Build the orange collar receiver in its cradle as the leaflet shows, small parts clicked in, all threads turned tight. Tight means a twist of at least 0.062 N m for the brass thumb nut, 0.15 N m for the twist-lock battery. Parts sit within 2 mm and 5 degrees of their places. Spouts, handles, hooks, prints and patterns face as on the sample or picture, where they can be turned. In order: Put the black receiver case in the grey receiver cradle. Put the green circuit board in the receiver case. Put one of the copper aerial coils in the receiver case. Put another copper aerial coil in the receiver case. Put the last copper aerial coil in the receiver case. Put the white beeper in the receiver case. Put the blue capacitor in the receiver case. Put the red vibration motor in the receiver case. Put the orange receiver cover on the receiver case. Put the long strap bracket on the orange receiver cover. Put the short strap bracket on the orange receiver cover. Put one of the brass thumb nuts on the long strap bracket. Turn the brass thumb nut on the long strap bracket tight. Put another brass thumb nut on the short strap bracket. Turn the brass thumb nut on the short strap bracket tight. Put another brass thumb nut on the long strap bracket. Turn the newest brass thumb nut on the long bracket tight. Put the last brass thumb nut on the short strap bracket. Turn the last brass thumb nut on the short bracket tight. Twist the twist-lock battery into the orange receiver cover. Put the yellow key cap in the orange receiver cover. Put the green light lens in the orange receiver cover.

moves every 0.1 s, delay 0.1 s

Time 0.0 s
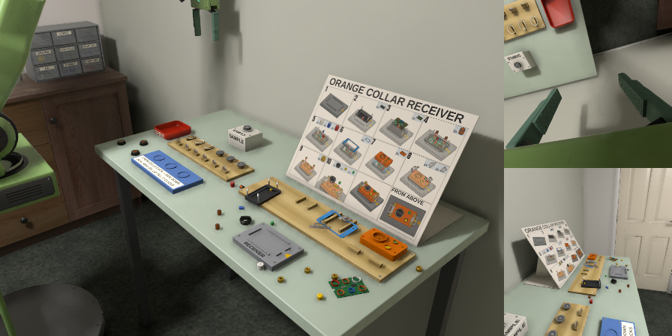C528 R458579644500600500438500578104e382463575

hold
R498502500499495500500
R496504501497487501500
R494507502495479502500
R492510502494473502500
R491511502494471503500
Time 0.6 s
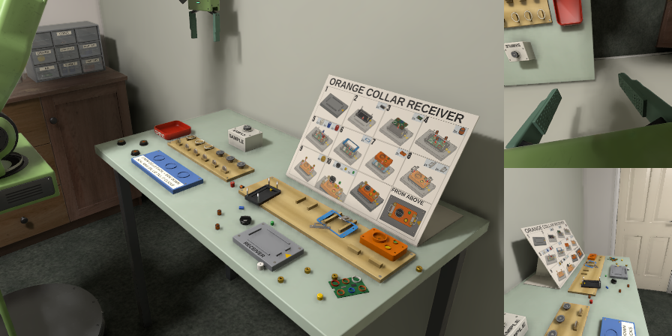C528 R456581645499600495421502562104e382464577

R491510502494471504500
R492510502494471505500
R491510502495470506500
R491510502495471506500
R491510502494471507500
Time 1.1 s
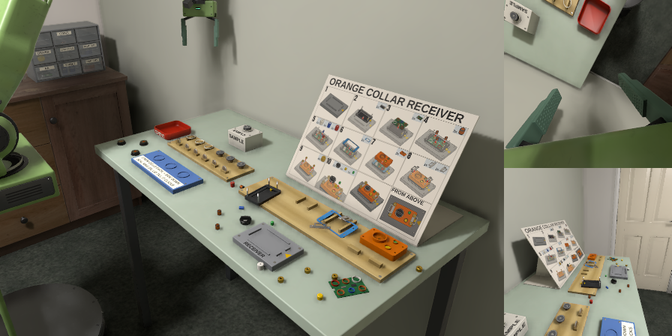C528 R452587646496599483401498511104e383467584

R491510502494471507500
R492510502495471508500
R492508501496474508500
R493508502496478508500
R495505501497486505500
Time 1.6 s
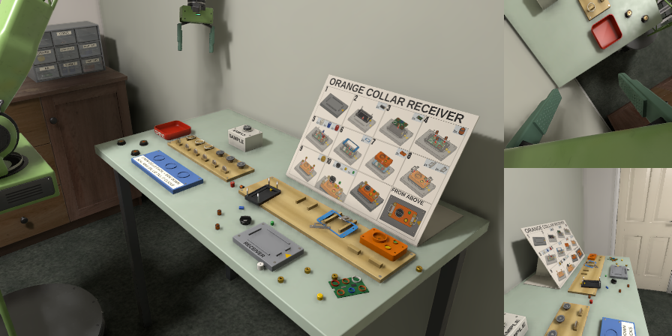C528 R447592647494596472409483461104e384471590

R498502500499494502500
hold
hold
hold
B500500497
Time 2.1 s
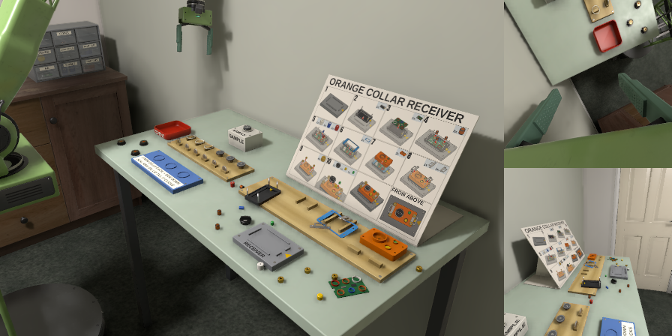C528 R446592647494595470414479453104e384472592

B500500490
B500500481
B500500471
B500500462
B500500453
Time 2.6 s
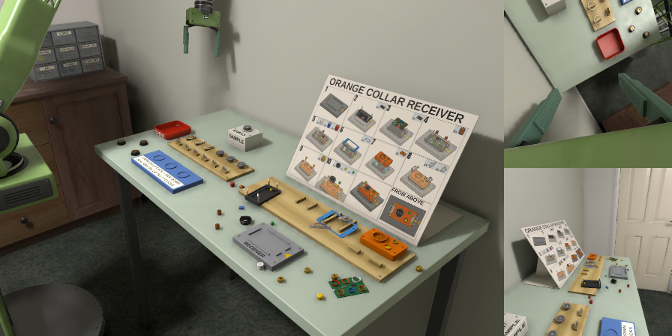C528 R455592637492595470411480459104e389472588

B500500445
B500500438
B500500432
B500500427
B500500423
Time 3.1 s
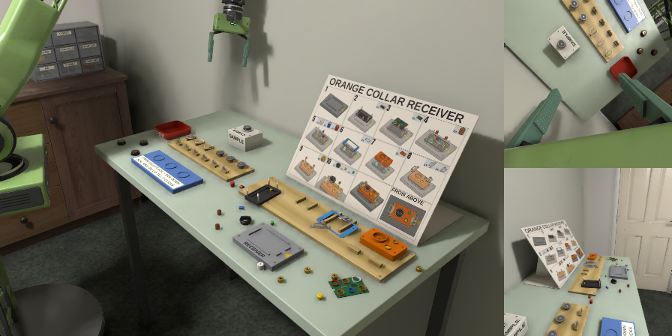C528 R480592601485595473404480480104e404472569

B500500420
B500500419
B500500419
B500500419
B500500421
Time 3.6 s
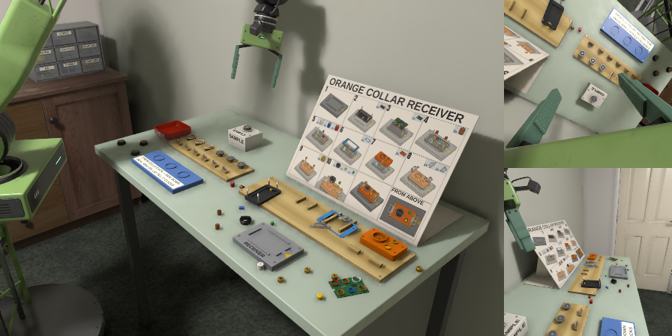C528 R500592545478595479403479510104e417472538

B500500424
B500500428
B500500434
B500500441
B500500448
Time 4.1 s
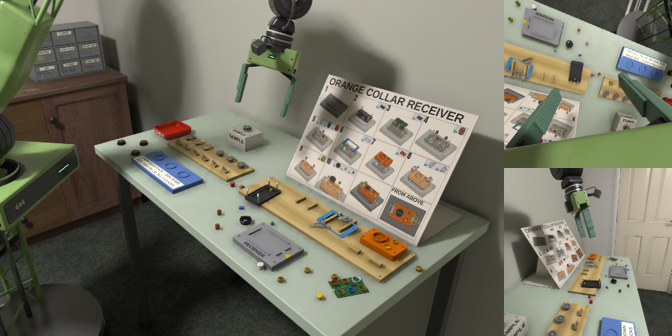C528 R502592492473595485409479535104e421472506

B500500455
B500500464
B500500473
B500500483
hold
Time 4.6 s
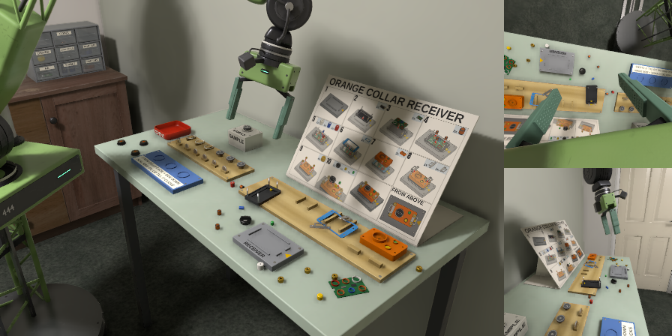C528 R498592465471595489415479548104e419472489

hold
hold
hold
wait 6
R501496501
R503492503500501499500
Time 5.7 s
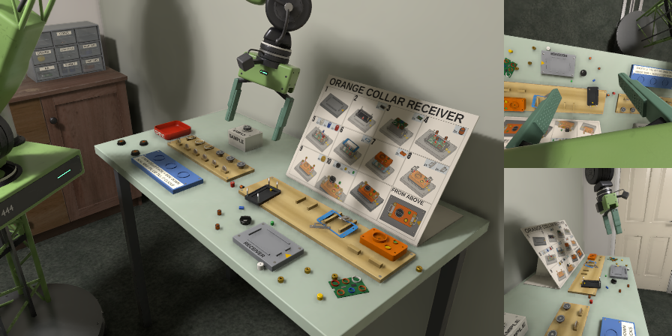C528 R498592464471595489415480548104e419472488

R506487512501503496500
R508484523501506493460
R509488532502510489500
R508497537503512487500
R507505538503513486500
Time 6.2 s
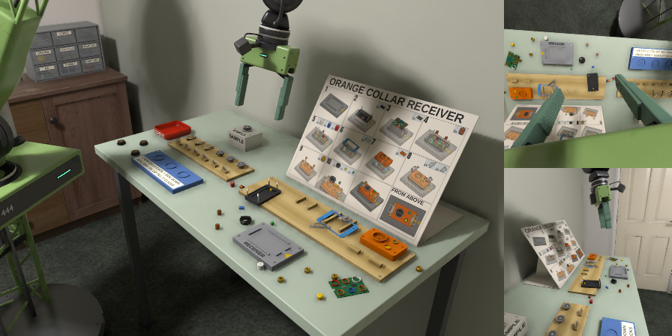C528 R502586475482598494419489557085e414468491

R507512537503512487500
R506529528503509490500
R504545517503506494500
R502553508502503497500
R500555502
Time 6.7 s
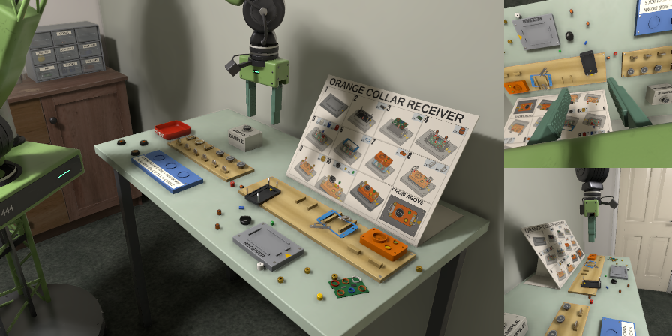C528 R504601490499600500429500570064e412467497

R500556500
R500556500
R500554500
R499550500
R500541499
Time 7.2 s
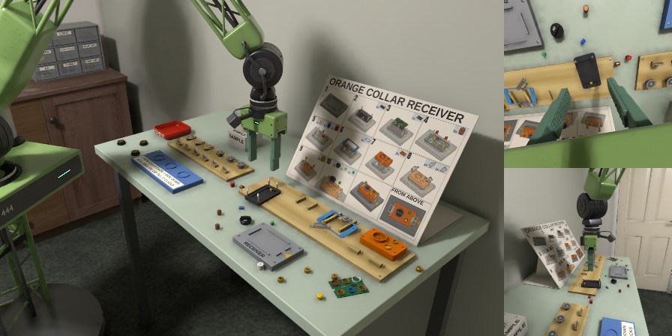C528 R504631490500600500429500570064e428478496

R500531500
R500520500
R500513500
R500506500
R500503500
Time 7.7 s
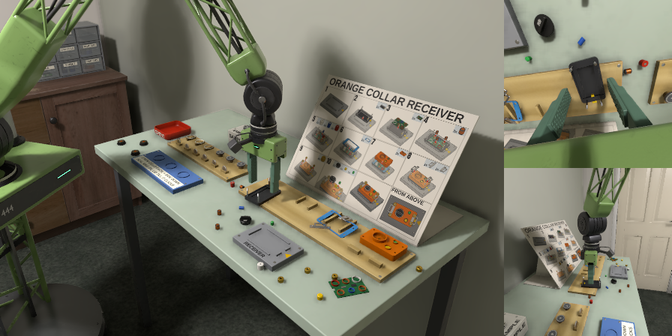C528 R504644490500600500429500570064e437486495

hold
hold
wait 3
R500506501
R499511502
R500514502
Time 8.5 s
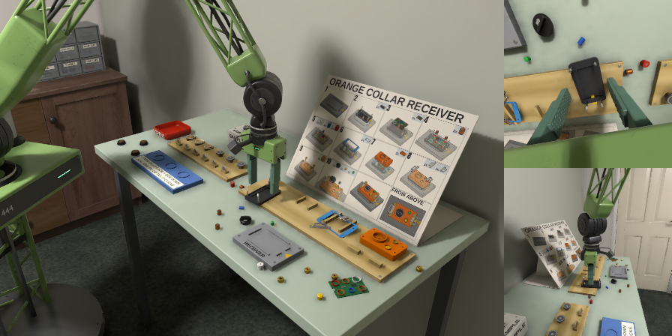C528 R504645490500600500429500570064e438487495

R500511500
R500508500
R500504500
hold
R500500500500500500460
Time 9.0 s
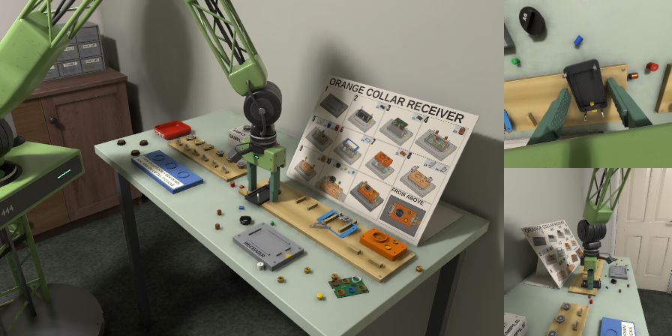C528 R504650490500600500429500570064e441490495

R500500500500500500460
R500500500500500500460
R500500500500500500460
R500500500500500500490
R500500500500500500490
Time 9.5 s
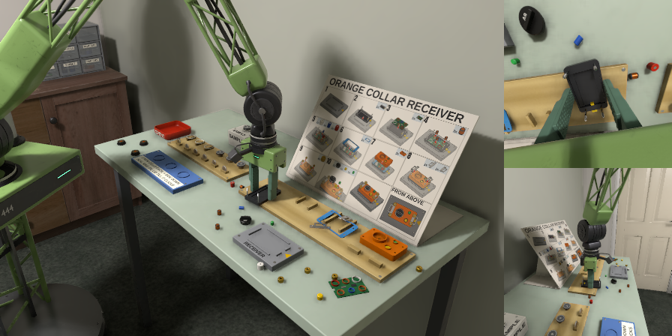C528 R504650490500600500429500570050e441490495

R500500500500500500490
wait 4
R500496500
R500492498500501500500
R500485491500508500500
R501481482500517500500
R501485473500526500500
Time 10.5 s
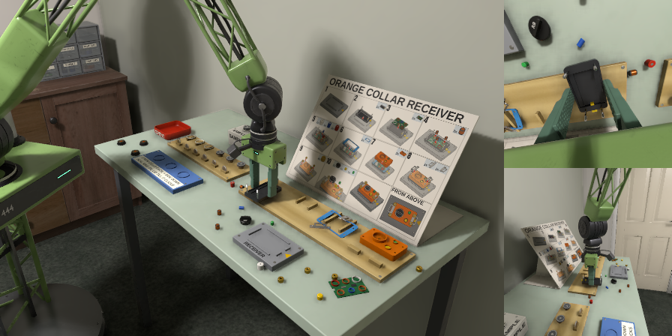C528 R504646488500600500435500576050e439488494

R502493466500533500500
R502499461500536500500
R502499461500537500500
R502500462500537500500
R501501462499536500500
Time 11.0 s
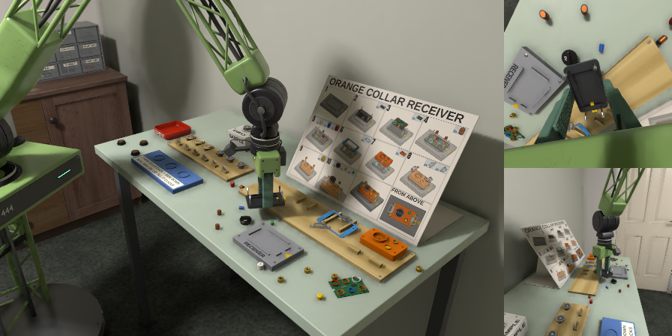C528 R505643469500600501493499600050e437487483

R501500461499536500500
R502500462500536500500
R502500462500536500500
R502501465500534500500
R501503471500528500500
